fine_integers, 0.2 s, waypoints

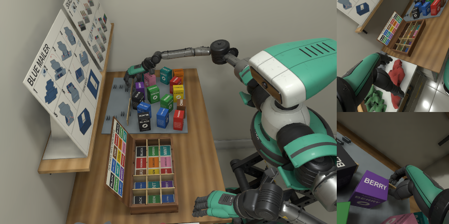R 595 -621 51, 23 -3 -97, 96 -14 23, 15, tips 15 32 125, 24 62 125, 7 62 126, -10 40 66, -21 39 59. L 375 299 247, 0 -1 -100, -77 64 -1, 96, tips 15 12 123, 21 -106 124, 4 -106 125, -13 -107 122, -28 -104 102. Base. Camera 571 683 1026, -10 -73 -68, -99 14 -1
59490,-62129,5079,22374,19428,2283,1519,1500,3167,12457,2370,6186,12547,672,6184,12559,-972,4032,6588,-2137,3915,5935,37526,29941,24739,13254,-28471,98,9600,1508,1201,12308,2108,-10567,12423,400,-10621,12529,-1252,-10689,12155,-2813,-10438,10221,0,0,0

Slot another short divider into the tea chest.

59495,-62120,5115,22364,19431,2275,1362,1493,3319,12458,2370,6034,12548,673,5981,12560,-984,3997,6519,-2102,3911,5948,37525,29950,24732,13254,-28470,98,9600,1508,1201,12308,2108,-10567,12423,400,-10621,12529,-1252,-10689,12155,-2813,-10438,10221,-7,6,1
